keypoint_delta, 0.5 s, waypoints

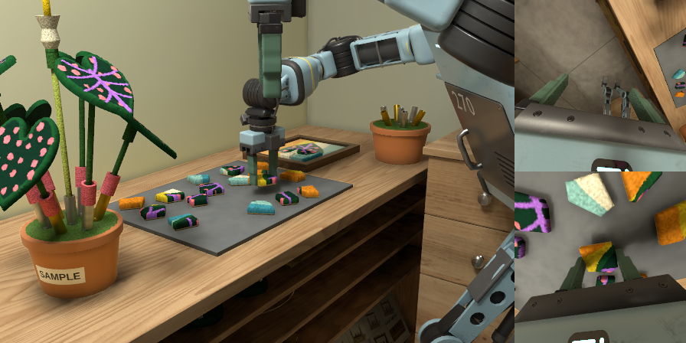R 8 420 1331, 0 100 0, 73 0 68, 55. L 14 97 716, 0 100 1, -4 -1 100, 110. Base. Camera 470, 0 29 96, 100 2 0

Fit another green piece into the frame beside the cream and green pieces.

R521466678504499502493500500 L500500500 B500500500
